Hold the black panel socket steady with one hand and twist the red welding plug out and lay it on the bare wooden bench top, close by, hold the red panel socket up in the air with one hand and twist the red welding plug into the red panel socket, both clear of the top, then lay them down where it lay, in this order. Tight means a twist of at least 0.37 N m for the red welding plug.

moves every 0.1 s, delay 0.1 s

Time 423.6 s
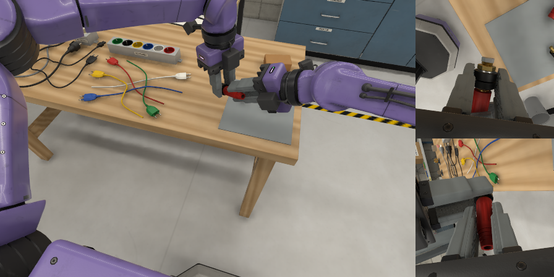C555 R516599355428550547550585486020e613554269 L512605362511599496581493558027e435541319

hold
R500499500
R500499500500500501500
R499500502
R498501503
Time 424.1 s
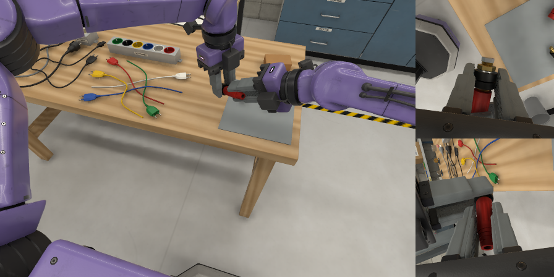C555 R516599355427550547550586486020e613555269 L512605362511599496581493558027e435541319

R497501504
R497502505
R497502505
R497502505
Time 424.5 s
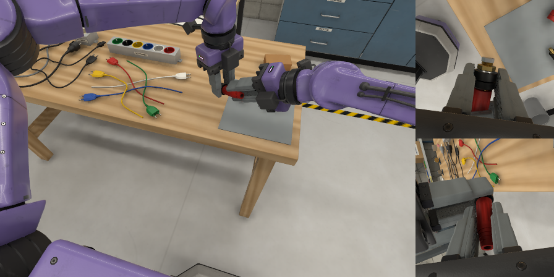C555 R516600356427550547549586486020e612556270 L511605362511599497581493558027e435541319

R497502505
hold
hold
hold
hold
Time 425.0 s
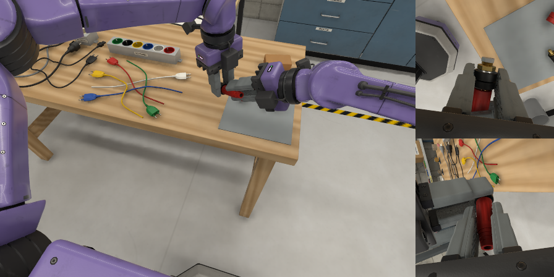C555 R516600357427550546549586486020e612556271 L511605363511599497581493558027e435541319

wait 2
R499499501500500499500
R501497500499500499500
R502496498
R502496497
hold
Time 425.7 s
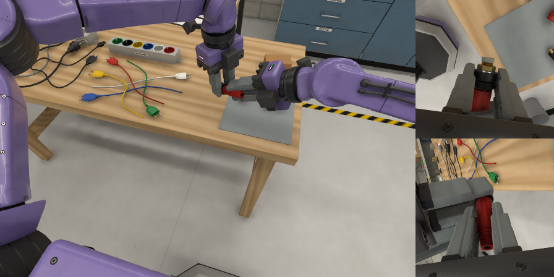C555 R516599356427551545550585485020e612556270 L511605362511599497581493558027e435541319

hold
hold
hold
R502497499501499499500
R502497498503498498500
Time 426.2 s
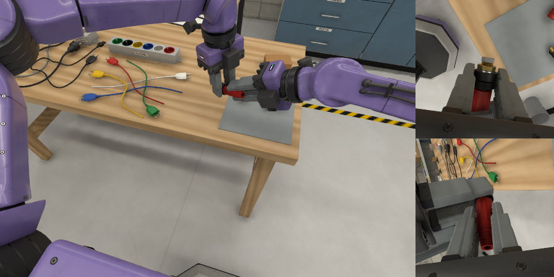C555 R516599356427551546550585485020e612555270 L512605362511599496581493558027e435541319

R502497498504497495500
R501497498506496493500
R500498499507495492500
R500500500500500500500 L500500500500500500500
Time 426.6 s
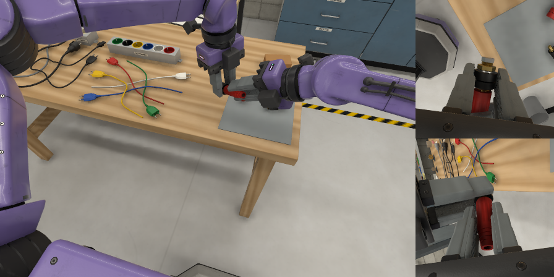C555 R517599355429553545555583489020e612554270 L512605362512599497581492558027e434541319

R500500500 L500500500
hold
hold
hold
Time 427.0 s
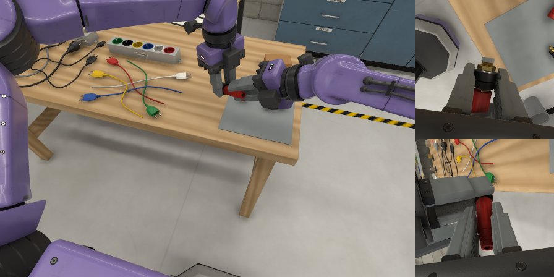C555 R517599355429553545555583489020e612554270 L512605362511599496581493558027e435541319

R499500500500500501515
hold
R500500500
hold
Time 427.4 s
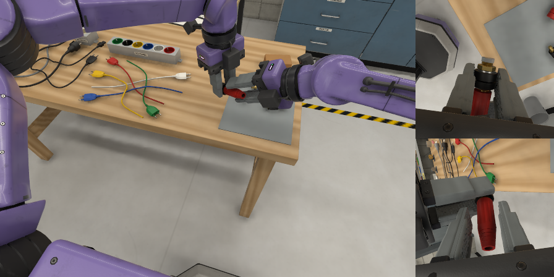C555 R517599355428553545554583489035e612554270 L512605362512599497581492558027e435541319

hold
R500500499
hold
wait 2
R500500500492500508500
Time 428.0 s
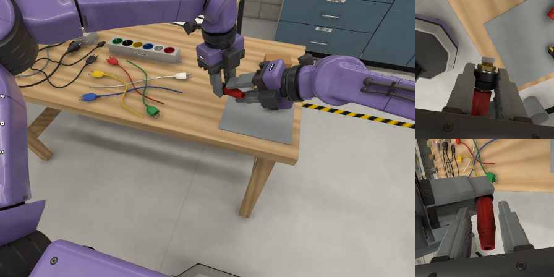C555 R517599355428553545554583489035e612554270 L512605362512599497581492558027e435541319

R500500501485502518500
R500501501477509531500
R501502501474516539500
R501502500474519539500
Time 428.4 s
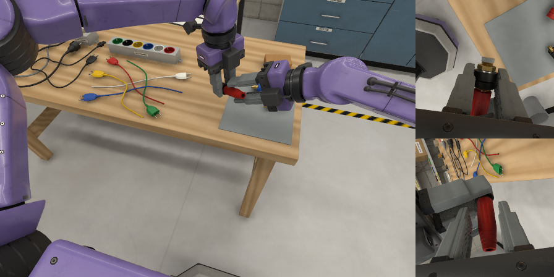C555 R517599355420544541536589473035e614561270 L512605362512599497581492558027e435541319

R501501500478519534464
R500500500485513523500
hold
hold
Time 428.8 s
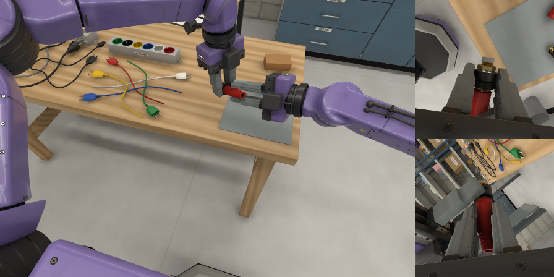C555 R517599356416526548498586450021e618573268 L512605362511599496581493558027e435541319

R500500500
hold
R500500500499501501500
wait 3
R499500502500500500500
R497501504501499499500
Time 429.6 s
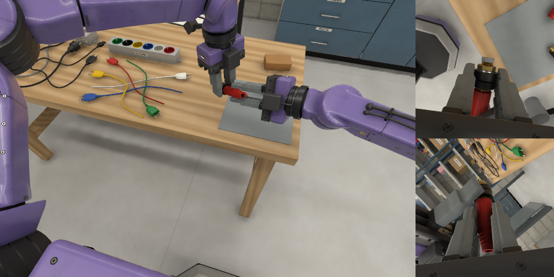C555 R517599355416525549495585448020e619574267 L512605362511599496581493558027e435541319

R496502505
R495503506
R496503505
R497503504501500499500
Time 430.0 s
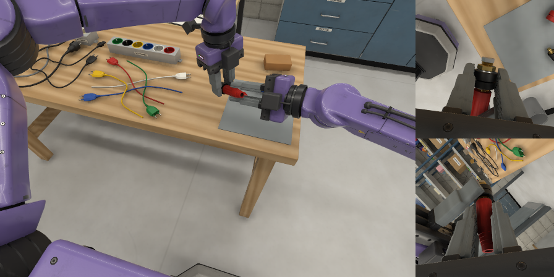C555 R516600356416525548497586449020e618575268 L511605362512599497581492559027e435541319

R498502503504497494500
R499501502507494489500
R499499501511491483500
R499499500513490480500
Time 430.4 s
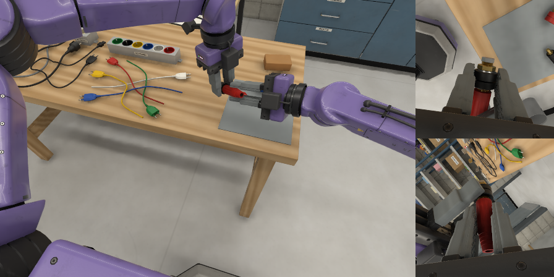C555 R516600357416527546501587451021e618574269 L511605363512599498580491559027e434541319

R499499500514490479500
R500499500513490481500
R500499500510492486500
hold
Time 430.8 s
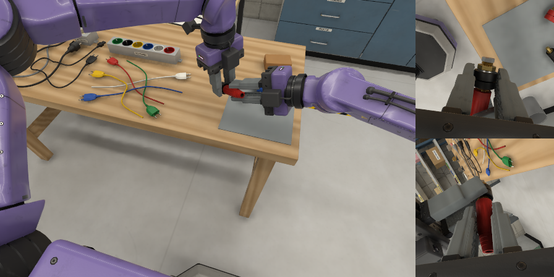C555 R516599356418540541526590466020e615566270 L512605362512599498581491559028e434541319

R500501501503498496500
hold
hold
hold
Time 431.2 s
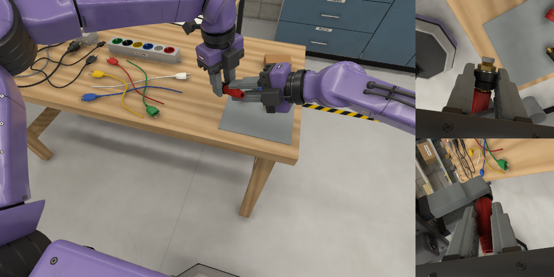C555 R516599356419542540531590469020e615566270 L512605362513599498580491559027e434541319

R498501502500500499500
R497502504499500500500
R496503506498499501500
R496504507
R496505508498499500500
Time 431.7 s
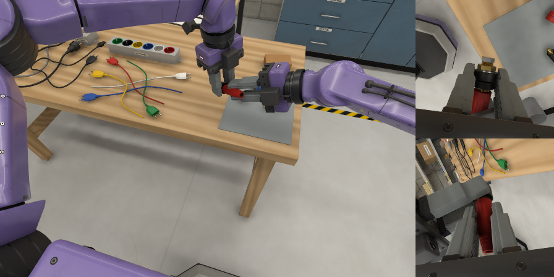C555 R516599357418542539530590468020e614567271 L511605363512599497580492559027e435541319

R495505508498499500500
hold
hold
hold
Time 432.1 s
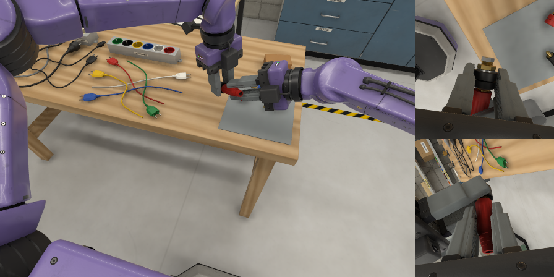C555 R515600358417542537530589467020e614568272 L511606363511599498580492559027e435541319

hold
hold
hold
hold
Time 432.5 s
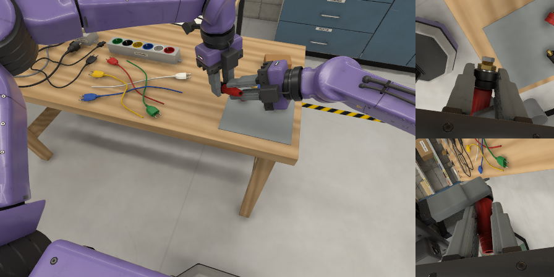C555 R515600358417542536531589467020e613568273 L511605363511599498581492558027e434541319

R498502502500500501500
R498501501500499502500
R499500499499500504500
R500500499498502505500
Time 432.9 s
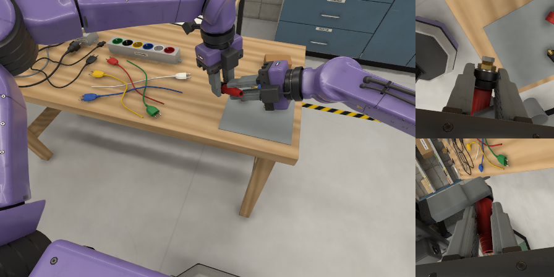C555 R515600358416541535530590467020e614569273 L511605363511599498581492558027e434541319

R500500498495505508500
R499500499492507512500
R499501499489509516500
R499501500488510518500
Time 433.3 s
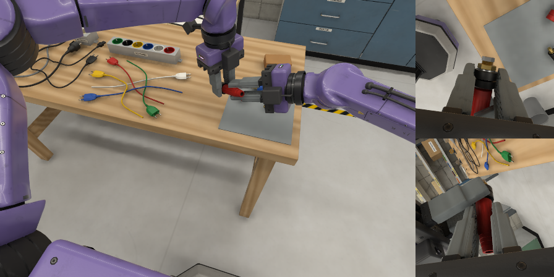C555 R516599357414535537519590461020e615572271 L512605362511599497581492558027e435541319

R499502500488511518500
R499501500489510517500
R499501500490509515500
R499501501492507512500
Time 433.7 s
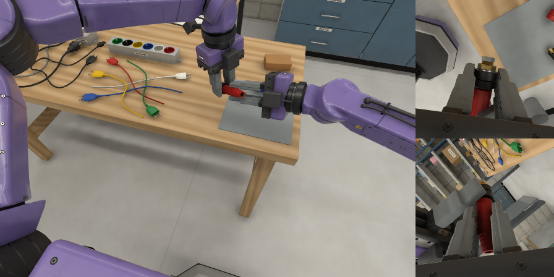C555 R516600357413523543497586449020e617578269 L512605362511599497581492558027e435541319

R499501501495505508500
R499501501497503504500
hold
hold
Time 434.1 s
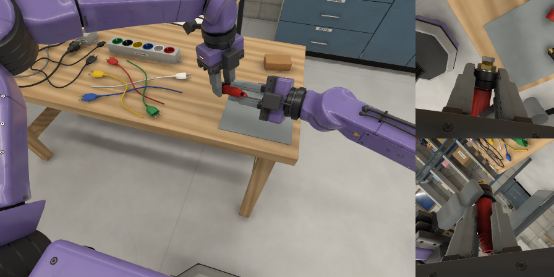C555 R516600357413518546487582444020e618581268 L512605362511599497581492558027e435541319

hold
R500500499
R500499498
R501498497
R501498496
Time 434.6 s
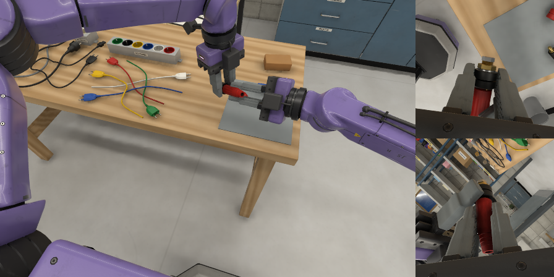C555 R516600356414518547487582444020e619581268 L512605362512599497581492558027e435541319

R501498497
hold
hold
R500500499497503506500
R499501500494506511500
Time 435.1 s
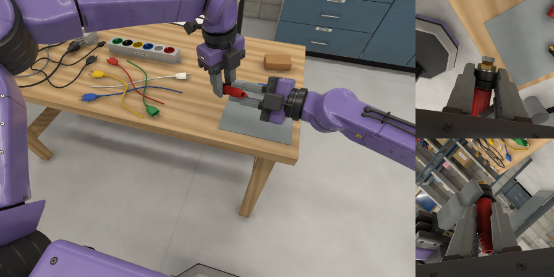C555 R516599356414519547487581444020e619580267 L512605361512599497581492558027e435541319

R499501500493506511500
R500500500496504507512
R500500500498501503500
hold
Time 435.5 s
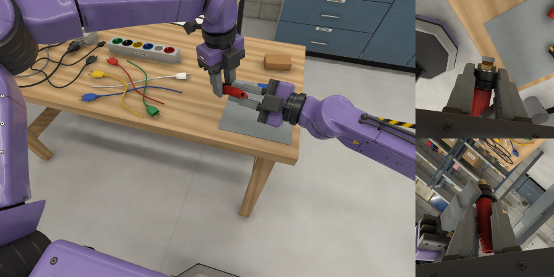C555 R516600356415513551476576440031e619584266 L512605362512599497581492558027e434541319

hold
R500499499499501501500
R501498498494508507500
R502498497486515515500
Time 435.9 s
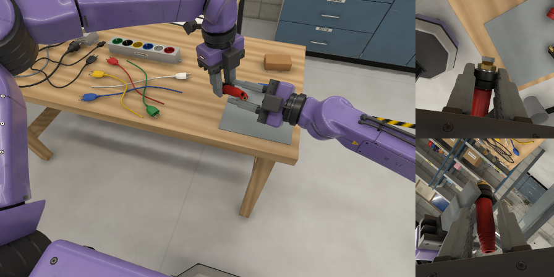C555 R516600356415512551475575439032e619585266 L512605362512599497581492558027e435541319

R501499496476523529500
R500499496469528542500
R499501496464531551500
R500501498462533556500
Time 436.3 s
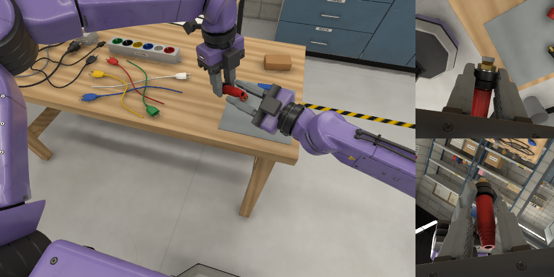C555 R516599355424504565446552434032e620591264 L512605362512599497581492558027e435541319

R500501498462534558500
R500500499462534559500e453569499
R500500499462534559500
R500499499461534559500e437548514
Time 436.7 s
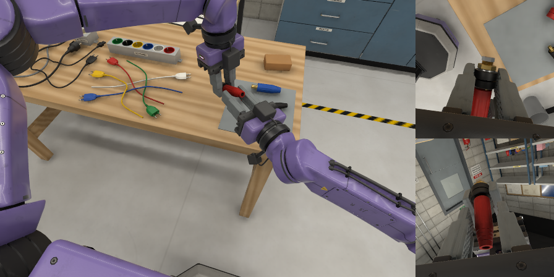C555 R515599355452498588414483453032e611614261 L512605362512599497581492558027e434541319

R500499499461534559500
R499499498461534559500e429524526
R498499499461535559500
R498499499461534558500e434500530
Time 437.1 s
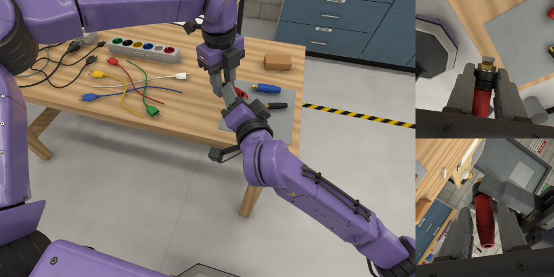C555 R516599355482517597437422502032e592626266 L512605362512599497581492558027e435541319

R498498499461534558500
R498498499461533557500e447486526
R497499500466529550500
R496499501473523540500
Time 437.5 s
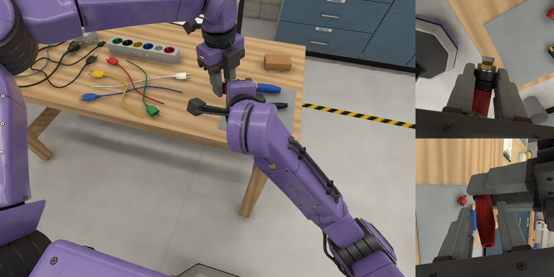C555 R516598355495550586503414551032e573626275 L512605362512599497581492558027e435541319

R497500501483514525500e485489510
hold
hold
R500500500499501501500
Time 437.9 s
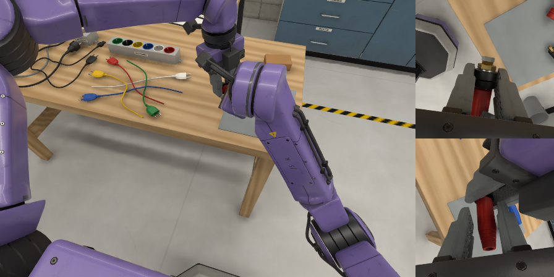C555 R515598355490567573542436564032e566622279 L512605362512599497581492558027e435541319

hold
hold
R500500500504497495500
R500500499507494491500
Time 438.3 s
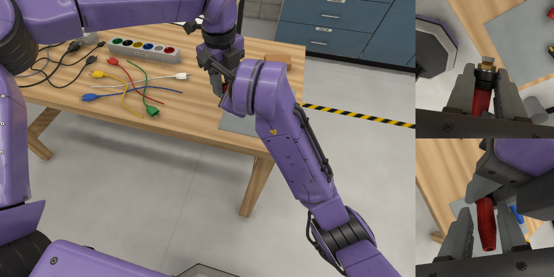C555 R515598355490568573543437565032e566622280 L512605362512599497581492558027e435541319

R500500499506494491500
R500500499504497494500
hold
hold
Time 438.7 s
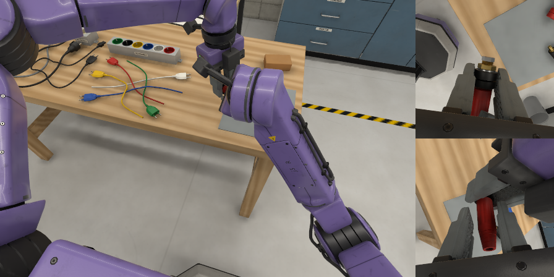C555 R515598355491564576534430563032e568622279 L512605362512599497581492558027e434541319

hold
R500499500500500500468
hold
hold
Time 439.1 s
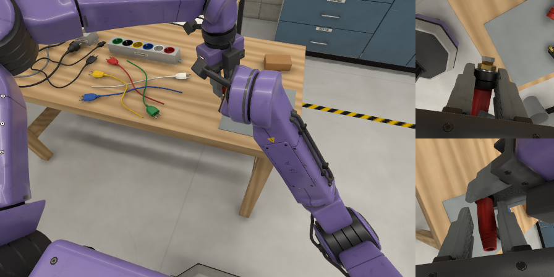C555 R515598355492564577534429562022e568622279 L512605362512599497581492558027e435541319

hold
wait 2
R500501500506495491500
R500501500512489481500
R500502500521481467500e523510488
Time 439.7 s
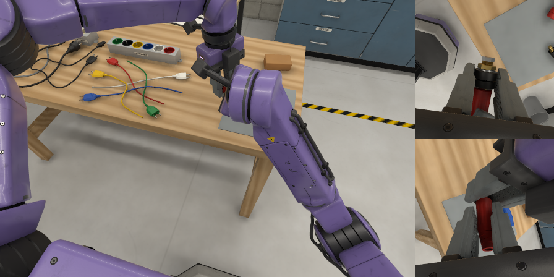C555 R515598355492563577532428562020e568622279 L512605362512599497581492558027e435541319

R500502500528475457500
R500502500533472450500e541513477
R500502500535470447500
R501502500535469446500e555503472
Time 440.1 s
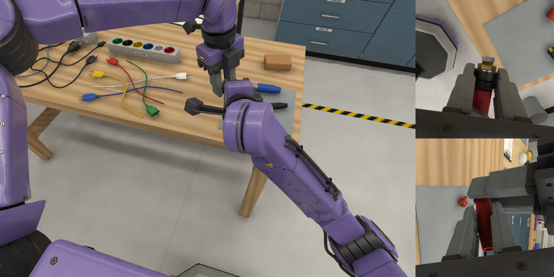C555 R515599355495543590486410542020e577625274 L512605362512599497581492558027e435541319

R501502500535469446500
R501502500536469446500
R501502500536469446500e560475478
R501501501536468445500
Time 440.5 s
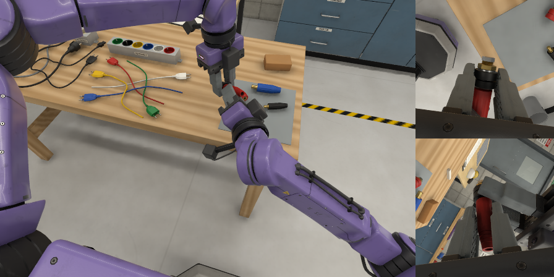C555 R515599355480513597430429495020e595625266 L512605362512599497581492558027e434541319

R501501501535468445500
R502500501535468445500
R502500501535469446500
R502499502536469446500
